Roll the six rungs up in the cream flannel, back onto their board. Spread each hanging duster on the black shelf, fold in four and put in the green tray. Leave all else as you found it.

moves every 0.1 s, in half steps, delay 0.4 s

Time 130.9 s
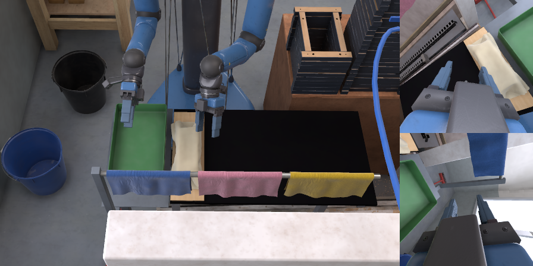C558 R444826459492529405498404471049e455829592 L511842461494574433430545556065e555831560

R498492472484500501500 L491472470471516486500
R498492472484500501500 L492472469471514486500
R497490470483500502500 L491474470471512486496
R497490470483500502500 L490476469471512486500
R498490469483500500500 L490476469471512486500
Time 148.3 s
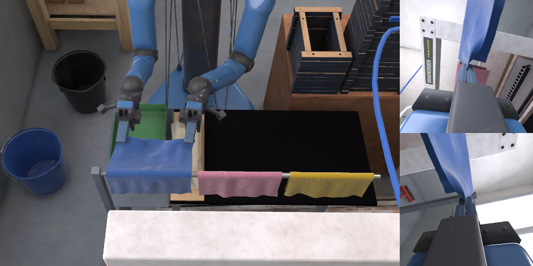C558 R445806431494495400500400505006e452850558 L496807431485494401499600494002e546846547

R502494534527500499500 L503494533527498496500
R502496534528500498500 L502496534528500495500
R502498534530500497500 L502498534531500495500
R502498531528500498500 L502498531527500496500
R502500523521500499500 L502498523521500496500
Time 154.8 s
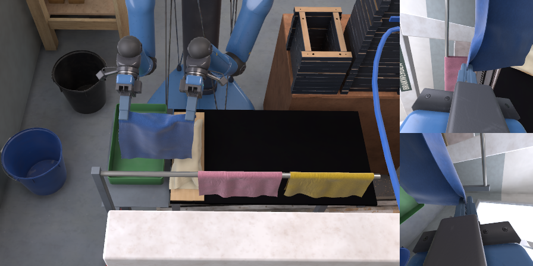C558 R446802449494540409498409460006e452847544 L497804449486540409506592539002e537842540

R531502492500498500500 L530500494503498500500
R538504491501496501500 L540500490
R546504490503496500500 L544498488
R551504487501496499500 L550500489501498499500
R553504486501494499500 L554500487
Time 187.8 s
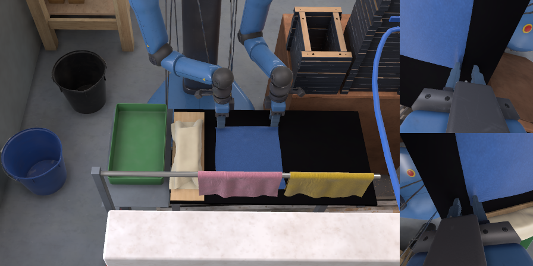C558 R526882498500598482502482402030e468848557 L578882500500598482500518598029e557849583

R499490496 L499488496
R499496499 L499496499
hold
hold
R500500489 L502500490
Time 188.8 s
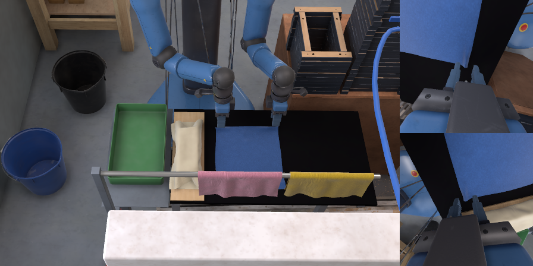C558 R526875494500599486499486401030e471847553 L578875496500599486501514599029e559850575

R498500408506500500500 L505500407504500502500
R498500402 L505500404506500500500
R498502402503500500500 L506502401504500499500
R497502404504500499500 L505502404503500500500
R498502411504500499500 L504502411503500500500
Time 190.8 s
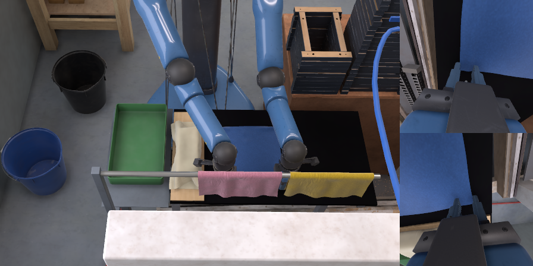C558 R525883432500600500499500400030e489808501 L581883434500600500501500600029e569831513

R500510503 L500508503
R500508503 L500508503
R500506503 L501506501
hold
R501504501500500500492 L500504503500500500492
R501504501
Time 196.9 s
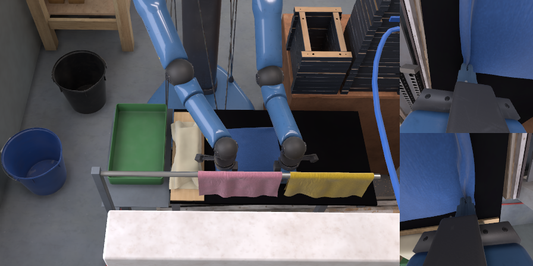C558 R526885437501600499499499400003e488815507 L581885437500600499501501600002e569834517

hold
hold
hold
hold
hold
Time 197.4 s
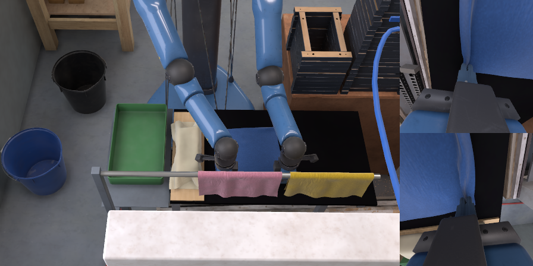C558 R526885437500600500499500400003e488815507 L581885437500600499501501600002e569834517

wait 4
R498498504500500500500 L500496503
R498488507497500500500 L500486506500500500500
R498474507 L500474508497500500500
R498466510497500500500 L500464511494500500500
R500462511494500500500 L500460514494500500500
R500464514493500501500 L498460516494498500500
R500466517492498500500 L498466518492498500500
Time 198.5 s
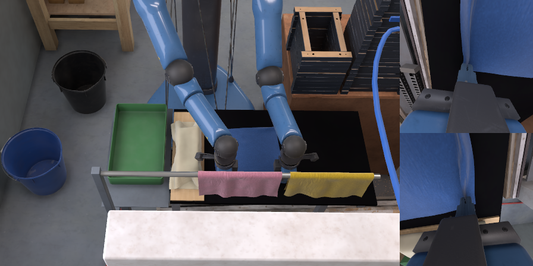C558 R526883438500600498499498400002e487817508 L581883438500600499501501600002e569834517

R499472523492498500500 L498470524490500501500
R499474528489498500500 L499470531489500500500
R499474531487498501500 L499472537489498500500
R499476534487498501500 L499476540489498500500
R499480537487498501500 L499480542489498500500
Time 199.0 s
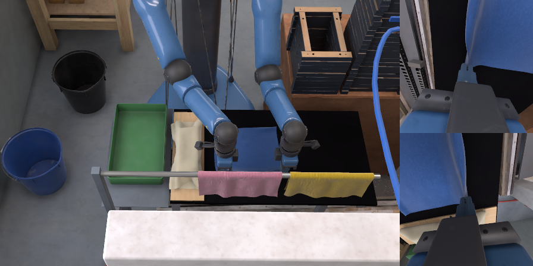C558 R526873442501600492500492400002e486824514 L581873442500600491500509600002e568837522

R497484541489498500500 L499484545489498500500
R499486545490498498500 L497486549489498500500
R499490545492498500500 L497488552490498501500
R497494547490498501500 L499492554492496500500
R497500547490498501500 L499500554492496500500
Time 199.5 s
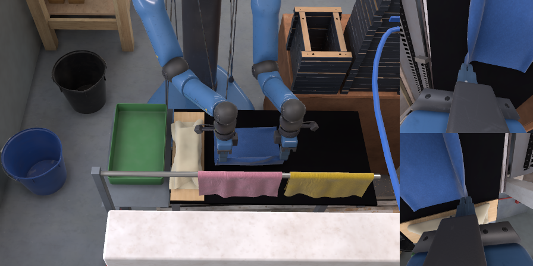C558 R526867451501598480502480402002e483833525 L580866453501598480499520598002e567843534

R499504545492498500500 L497506552492498500500
R497508544492498500500 L499510551492498500500
R500512544493496498500 L499512548492498500500
R499514540494496500500 L499516545494498500500
R499518537496498501500 L499520542496498498500
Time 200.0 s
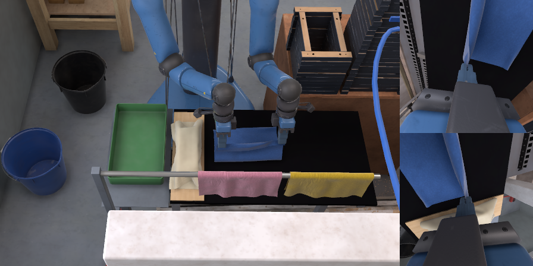C558 R525865464501596471503471404002e479840537 L580864468501596471496529596002e565848550

R499522534497498500500 L499524537496498498500
R499526531496498498500 L499528534496498501500
R498530524 L499532528
R499532520 L499534523
R500536514 L498538518499498499500
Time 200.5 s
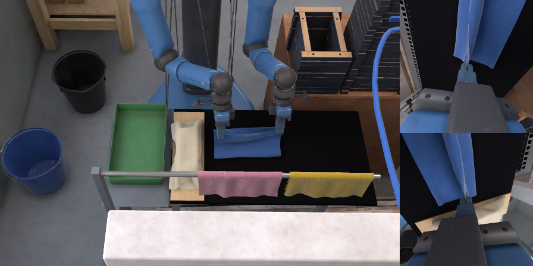C558 R525869475502594466506466406002e474845548 L579869481503594465495535594002e561850568

R498540513 L500542514
R501532510500498500500 L500534511
R501524507 L500524508
L500512503
hold
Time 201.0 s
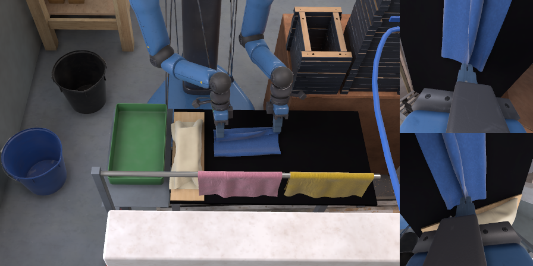C558 R525878481503593464506464407002e469848554 L579878487503593463493537593002e558849581

R500500500 L500500500
hold
R500500500500500500510 L500500500501500501510
R499498501500500500507 L499500501501500501507
R500498503500500500513 L500498503501500499513
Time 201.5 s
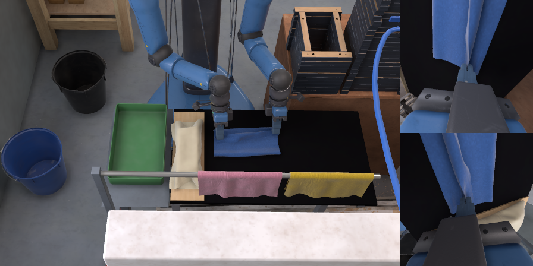C558 R525883482503593464507464407002e467848556 L579883488503593463493537593002e557849584

R500498506501500501500 L500496506503500500500
R498496507504500502520 L498496507504500502510
R498496507506500500500 L500496508506500500500
R500496508506500500508 L500496508506500500512
R500496511506500500500 L498498510506500500500
R500498511506500500500 L500498511506500500500
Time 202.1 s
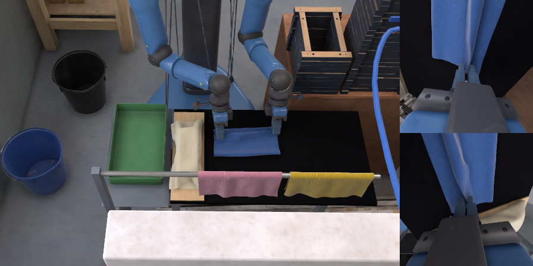C558 R525882483503594465507465407015e467848556 L579882489503594465493535593008e557849584

R500500514507500502500 L500500514506500500500
R500500517508500500500 L500500514508500500500
R498502521511500500500 L500502517511500500500
R497502523511500500500 L498502518511500500500
R498502524510500502500 L498502521510500502500
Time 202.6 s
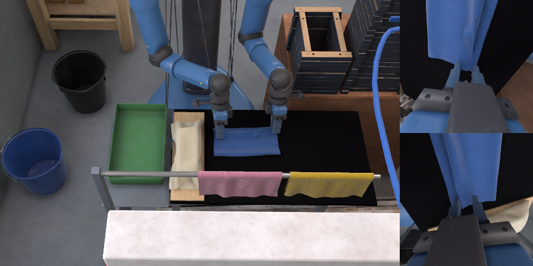C558 R524882485502595470507470405030e467848556 L579882492502595470493530595030e557849583

R498502524510500502500 L498500521510500502500
R498500524510500502500 L498502521511500500500
R498500521508500500500 L500502517508500500500
R498500518507500499500 L500500514506500500500
R498496516506500500500 L498496516506500500500
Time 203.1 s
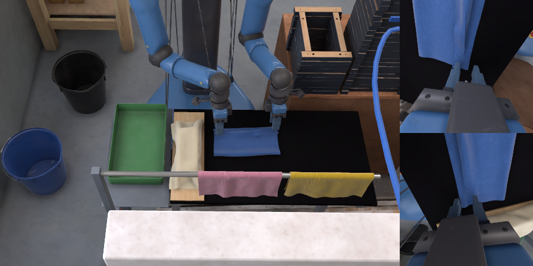C558 R524882491502598479507479403030e467848556 L578882496502598479493522597030e557849583

R498490513 L498488513
R500484511503500500500 L500482511
R500484508 L500484508503500500500
R501486504 L500488506
R500492503 L500492503
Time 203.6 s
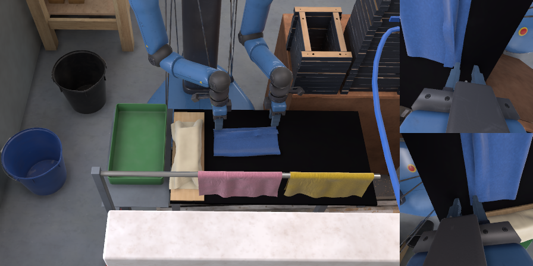C558 R523882497501599486507486401030e467848557 L578882501501599486493514599030e557849583

hold
hold
hold
R500496500 L500496500
R500484500e501484499 L500484500e500484500
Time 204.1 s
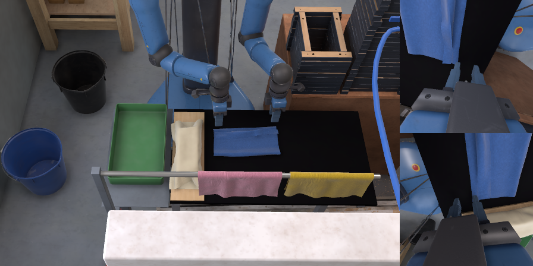C558 R523878499501599487507487401030e467848556 L578879503501599487493513599030e557849583

R500468500e500468500 L500468500e499468501
R500456500e501458499 L500456500e500458500
R500448500e503458497 L500448500e500458497
R500450500e503458497 L500450500e500458497
R500458500e500458500 L500458500e500458500
R500458500e500458500 L500458500e500458500
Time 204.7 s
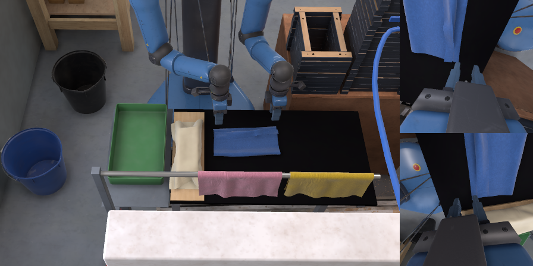C558 R523875499501599487508487401030e468845556 L578875503501599487493513599030e557846582

R500458500e500458500 L500458500e500458500
R500460500e500458500 L500460500e499458501
R499464501e499460501 L499464501e498458504
R499472501e497460503 L500472500e498458507
R500486500 L500486500
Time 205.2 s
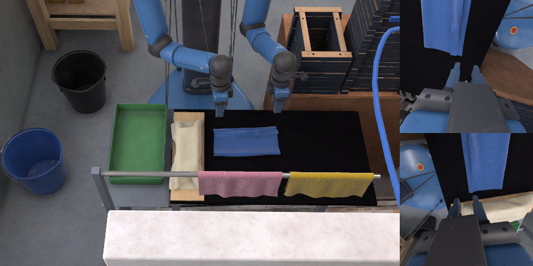C558 R523862498501599487508487401030e468833556 L578862503501599488493513599030e557834582

hold
hold
hold
hold
R497498500500502500500 L499502499500500500503
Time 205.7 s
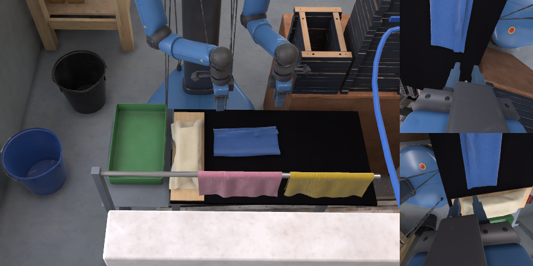C558 R523853499501599487507487401030e467823556 L578854503501599487493513599030e557824583

R493500498500506500500 L496506496500498500505
R489500497500510500500 L492510491
R485500493500512497503 L489516488501498501508
R479500492500516497500 L485520487503498500500
R475500491500520497500 L482524484503498500503
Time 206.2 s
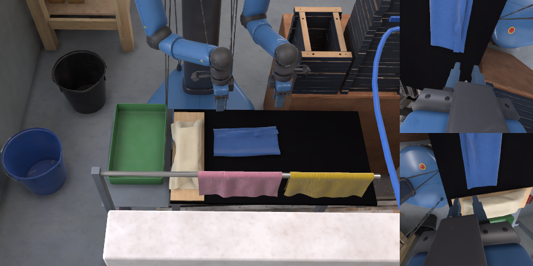C558 R523853498501599487507487401030e467823556 L578854503501599487493513599030e557824583

R471500489500522497500 L481526482503498500500
R469502488500524497500 L479528481503498500500
R466502488500528497500 L479530481504496502500
R466500488499528496500 L479530481503496503505
R466500488497528497500 L479530481501498501500
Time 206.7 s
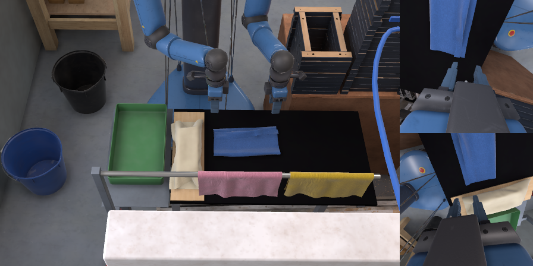C558 R518854497501599487493488401033e465824557 L574859500501599489491511599041e558824581

R465502486500530497503 L481528482503498500503
R465500486500530497500 L483526485503496500500
R466500488500530497500 L485524487503496500500
R471502489499528496500 L488520490
R472502491499526496500 L489518491501498501503
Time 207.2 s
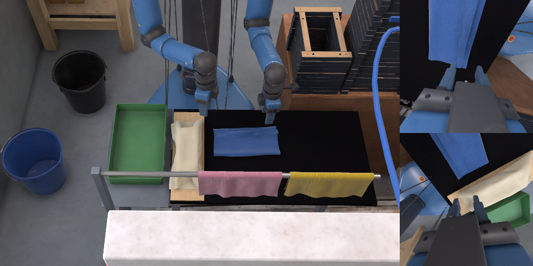C558 R509854493501599486468488406033e461824559 L569867495501600492488508599046e560825577

R472500491500528497500 L490516493
R473500489502530496500 L490516493503498500500
R473502489502530496500 L490516495503496500500
R472502491502532496500 L490514495503496500503
R471502489502536496500 L493512496
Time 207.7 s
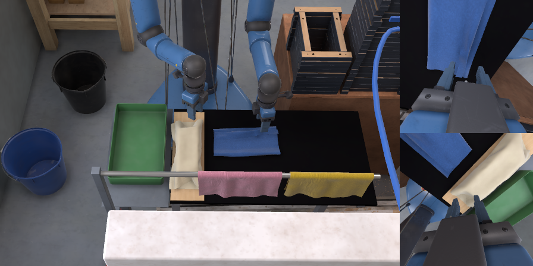C558 R500855490501599486443489419036e459825561 L565874491501600495485505599052e561825573

R471502489502536496500 L496512496501500501500
R471502489502536496500 L497512497501500501500
R471502489502536496500 L497510500
R472502491502536496500 L497510500
R473502492503534497500 L499510501503500500500
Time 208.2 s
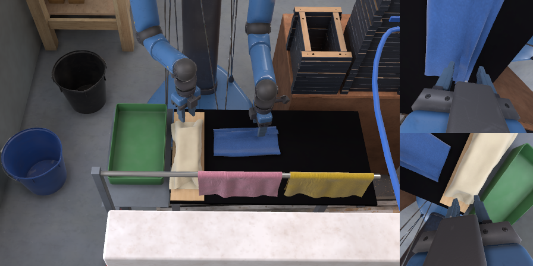C558 R493855487501599487420493440036e457825561 L562878490501600497483503598055e561825571

R476502492503532497500 L500508500
R479502492500528497500 L499508499
R483502494500524497500 L499508499
R485500495501520499500 L500506500
R490500495501512499500
